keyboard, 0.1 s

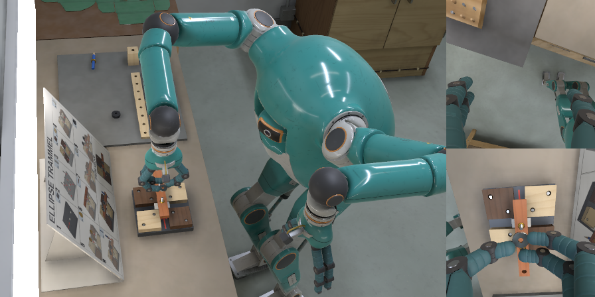R -38 1238 1009, 1 100 1, -98 1 -19, 8, tips 0 -15 130, 12 16 131, -12 4 130. L 274 1101 729, 0 100 0, -46 0 89, 126, tips 0 75 145, 12 -74 147, -12 -74 147. Base. Camera 1339, 7 73 68, 100 -9 0

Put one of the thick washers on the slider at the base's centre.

R> f2 x8
